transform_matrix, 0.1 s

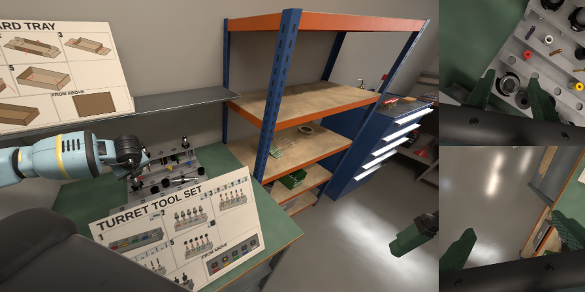R 319 -280 303, 0 1 -100, 17 99 1, 110. L 412 512 140, 18 46 -87, 93 -37 0, 48. Base. Camera 116 30 603, 76 28 -58, 34 -94 0
right matrix: -0.985 0.170 -0.004 0.319 0.170 0.985 0.010 -0.280 0.006 0.009 -1.000 0.303; gripper: 0.110
left matrix: 0.320 0.930 0.183 0.412 0.808 -0.369 0.460 0.512 0.495 0.001 -0.869 0.140; gripper: 0.048
base: 0.000 0.000 0.000

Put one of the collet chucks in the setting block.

left matrix: 0.320 0.929 0.185 0.412 0.808 -0.370 0.459 0.511 0.495 0.003 -0.869 0.112
